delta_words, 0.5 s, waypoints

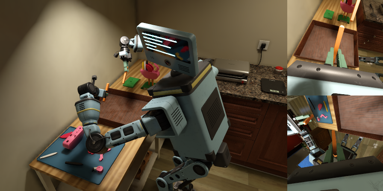R -142 641 1263, 7 72 -69, 28 65 71, 11. L -275 717 1077, 29 64 71, 92 0 -39, 11. Base. Camera 1010, -2 56 83, 100 3 0

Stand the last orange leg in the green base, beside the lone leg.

R right 0 close 11 L right 0 close 11 B518416582
